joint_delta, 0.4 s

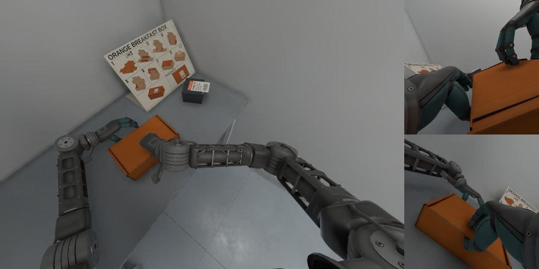R joints 46 22 -64 112 15 -71 48, 517 61 890, 24 13 -96, 86 43 28, 37, tips 15 21 124, 21 73 125, 4 72 125, -12 74 122. L joints 42 13 -10 53 89 -77 -70, 660 127 853, 4 -61 -79, -36 73 -58, 60, tips 16 -9 124, 21 -84 125, 4 -85 125, -12 -85 122. Torso joints 288. Base. Camera 221 -27 1435, 45 -20 -87, -41 -91 0

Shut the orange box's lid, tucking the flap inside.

R507505509513512497492501t500500500i499500500m500502500 L500500500500500500500499t500500500i500500500m500500500r500500500 B500500500
